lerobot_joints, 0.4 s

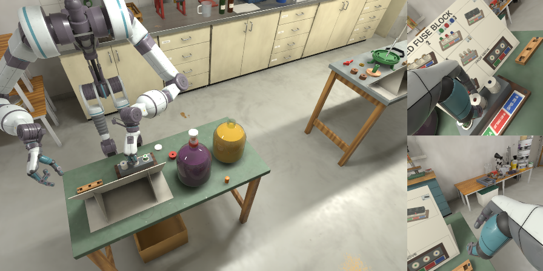R joints -9 47 -2 127 11 -51 96, 543 -345 164, 46 47 -75, 72 -70 0, 24, tips 21 27 153, 22 89 155, 8 54 93. L joints 31 31 -49 118 15 -75 34, 544 26 96, 1 3 -100, -92 38 0, 15, tips 21 -31 153, 24 -79 155, 9 -54 84. Torso joints 549. Base. Camera 1442 -16 1185, -60 31 -74, 45 89 1
{"right_j1.pos": -8.8, "right_j2.pos": 46.8, "right_j3.pos": -1.7, "right_j4.pos": 126.7, "right_j5.pos": 11.3, "right_j6.pos": -50.6, "right_j7.pos": 95.6, "right_grip.pos": 20, "right_thumb_x.pos": 21.0, "right_thumb_y.pos": 27.4, "right_thumb_z.pos": 153.2, "right_index_x.pos": 22.2, "right_index_y.pos": 89.4, "right_index_z.pos": 154.8, "right_middle_x.pos": 8.3, "right_middle_y.pos": 54.1, "right_middle_z.pos": 92.5, "left_j1.pos": 31.5, "left_j2.pos": 31.1, "left_j3.pos": -48.6, "left_j4.pos": 118.0, "left_j5.pos": 14.9, "left_j6.pos": -75.2, "left_j7.pos": 33.7, "left_grip.pos": 13, "left_thumb_x.pos": 20.7, "left_thumb_y.pos": -31.0, "left_thumb_z.pos": 153.0, "left_index_x.pos": 24.5, "left_index_y.pos": -78.5, "left_index_z.pos": 154.7, "left_middle_x.pos": 9.0, "left_middle_y.pos": -54.2, "left_middle_z.pos": 84.2, "t1.pos": 549.3, "forward.pos": 0.0, "left.pos": 0.0, "turn_left.pos": 0.0}

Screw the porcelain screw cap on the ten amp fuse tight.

{"right_j1.pos": -8.7, "right_j2.pos": 46.8, "right_j3.pos": -1.6, "right_j4.pos": 126.9, "right_j5.pos": 11.3, "right_j6.pos": -50.7, "right_j7.pos": 95.6, "right_grip.pos": 20, "right_thumb_x.pos": 20.7, "right_thumb_y.pos": 26.8, "right_thumb_z.pos": 153.1, "right_index_x.pos": 22.0, "right_index_y.pos": 89.1, "right_index_z.pos": 154.8, "right_middle_x.pos": 8.3, "right_middle_y.pos": 54.2, "right_middle_z.pos": 92.8, "left_j1.pos": 44.3, "left_j2.pos": 39.5, "left_j3.pos": -57.2, "left_j4.pos": 110.6, "left_j5.pos": 54.8, "left_j6.pos": -58.5, "left_j7.pos": -12.0, "left_grip.pos": 0, "left_thumb_x.pos": 23.5, "left_thumb_y.pos": -54.3, "left_thumb_z.pos": 146.9, "left_index_x.pos": 27.6, "left_index_y.pos": -55.3, "left_index_z.pos": 146.6, "left_middle_x.pos": 9.1, "left_middle_y.pos": -55.3, "left_middle_z.pos": 79.2, "t1.pos": 549.0, "forward.pos": -0.2, "left.pos": 0.2, "turn_left.pos": 0.0}
